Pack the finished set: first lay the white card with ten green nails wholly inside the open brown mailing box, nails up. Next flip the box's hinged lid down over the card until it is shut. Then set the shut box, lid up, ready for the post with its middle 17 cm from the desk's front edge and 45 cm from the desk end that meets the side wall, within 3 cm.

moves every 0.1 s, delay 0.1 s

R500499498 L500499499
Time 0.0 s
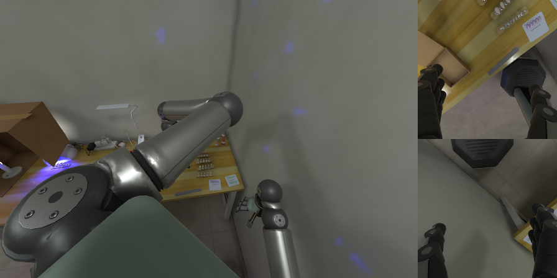C544 R552666303501600499419501559126t500425645i523574647m500574647r477574647e551636218 L457653371500600500581500441126t500576645i523426647m500426647r477426647e512550334

R499506493 L506500504501500500500t500496500i500504500m500504500r500504500
R497516484 L516503511502500499500t500493500i500508500m500508500r500508500
R495525475 L526506519502500498500t500490500i500510500m500510500r500510500
R494531468 L532507525503499498500t500489500i500510500m500510500r500510500
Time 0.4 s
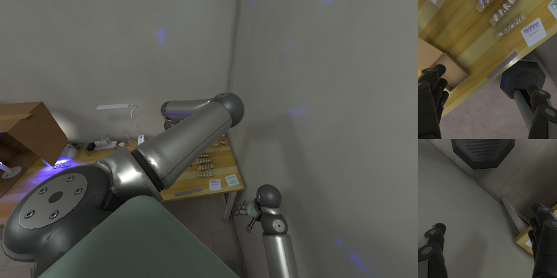C544 R551671299501600499419501559126t500425645i523574647m500574647r477574647e551637214 L461654375501600501581500442121t500571645i523432647m500432647r477432647e513550334

R493537464 L537508530503499497500t500490500i500510500m500510500r500510500
R492541461 L541510533504500497500t500492500i500511500m500511500r500511500e499502501
R491541460 L542511534504500497500t500494500i500511500m500511500r500511500e497503503
R491542460e502500477 L544511536504499497500t500494500i500511500m500511500r500511500e495506504
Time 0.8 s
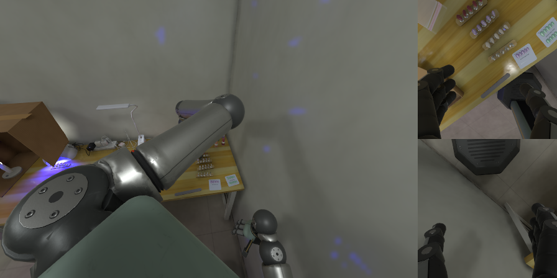C544 R548687284501600499419501558126t500425645i523574647m500574647r477574647e552638197 L477658390505600506582499442098t500560646i523444647m500444647r477444647e513551334

R492541461e505494463 L544511536505499497500t500494500i500511500m500511500r500511500e493509506
R492538463 L543510535505500496500t500493499i500511500m500511500r500511500
R493533467 L540510533504500496500t500492499i500511500m500511500r500511500
R494526474 L536509530504499497500t500491500i500512500m500512500r500512500
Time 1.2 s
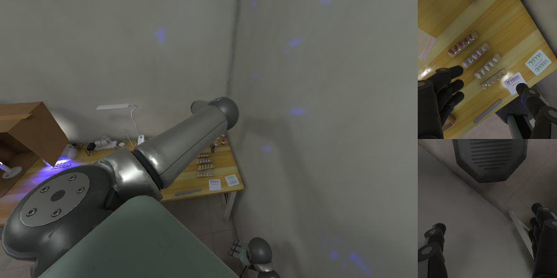C543 R544705268501600499419501558126t500425645i523574647m500574647r477574647e555636180 L496664406510599511582498443079t500553645i523457647m500457647r477457647e510554336

R496517483 L532508526504499497500t500490500i500512500m500512500r500512500
R498508491 L527506522t500490500i500512500m500512500r500512500
L517504515502500498500t500490500i500512500m500512500r500512500
L506501505t500490500i500512500m500512500r500512500
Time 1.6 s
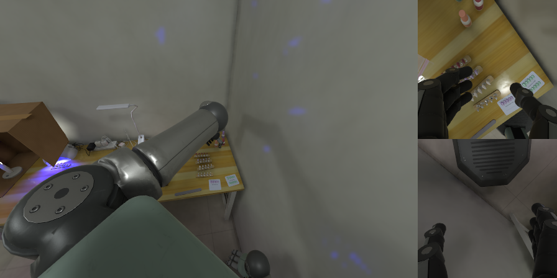C544 R543711262501600499419501558126t500425645i523574647m500574647r477574647e556635175 L510667418513598515582498443055t500543645i523471647m500471647r477471647e503560340

L501499499t500489500i500506500m500506500r500506500
Lt500488500i500505500m500505500r500505500
Lt500488500
Lt500487500
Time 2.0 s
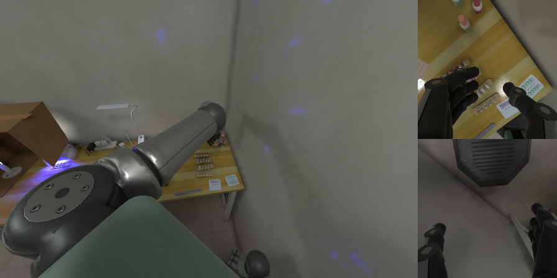C543 R543711262501600499419501558126t500425645i523574647m500574647r477574647e556635175 L510668419513598516582498443033t500530645i523480647m500480647r477480647e502561341

Lt500496499i500503499m500503499r500503499
L499498498t500489496i500507498m500507498r500507498
Lt500497500i500500499m500500499r500500499
R500499499 Lt500496499i500501500m500501500r500501500
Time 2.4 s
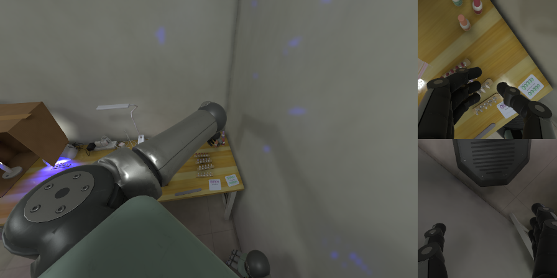C544 R543711262501600499419501558126t500425645i523574647m500574647r477574647e556635174 L510667418513598516582498443021t500522644i523484646m500484646r477484646e502561341

Lt500492498i500502499m500502499r500502499
Lt500500501i500498501m500498501r500498501
hold
Le500507498
Le501515497
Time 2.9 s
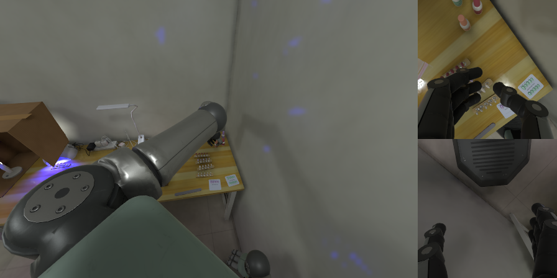C544 R543711262501600499419501558126t500425645i523574647m500574647r477574647e556635175 L510667418514598516582498443018t500519644i523483646m500483646r477483646e502561341

Le501519496
L500499498e500519496
Le500519495
Le498519496
